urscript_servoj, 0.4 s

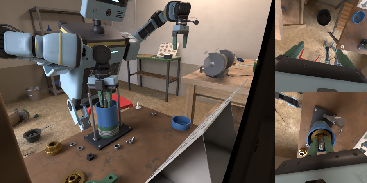R joints 137 49 -111 122 -81 79 -51, 425 -213 151, 2 0 -100, 86 51 2, 22. L joints -2 132 43 99 127 -91 34, 455 335 349, 0 0 -100, 0 -100 0, 110. Torso joints 419. Base. Camera 935 -555 422, -65 68 -34, 73 68 -2
servoj([2.3953, 0.8593, -1.9342, 2.1287, -1.4147, 1.3762, -0.8931]) # right
rq_move(203) # right
servoj([-0.0322, 2.2981, 0.7463, 1.7247, 2.2169, -1.5941, 0.5959]) # left
rq_move(0) # left
set_torso([0.419])
set_base([0.000, 0.000, 0.0000])

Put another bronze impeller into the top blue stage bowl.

servoj([2.3933, 0.8590, -1.9349, 2.1285, -1.4167, 1.3749, -0.8927]) # right
rq_move(175) # right
